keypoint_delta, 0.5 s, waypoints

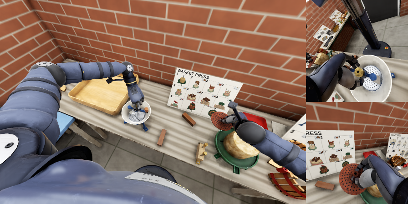R 372 546 271, -20 91 37, 88 0 48, 7, tips 16 32 124, 16 62 125, 7 45 63, -10 43 56, -22 41 51. L -109 586 383, -1 100 0, -43 -1 90, 39, tips 16 -20 124, 24 -74 125, 6 -74 125, -10 -40 65, -22 -40 58. Base. Head 17 55. Camera 1544, 0 82 57, 100 0 0

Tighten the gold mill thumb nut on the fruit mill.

R500499500505501503494501496t501511497i501489497m500500500r500500500l500500501 L497499499475501453531500544t500500500i500500500m500500500r500500501l501500501 B500500500
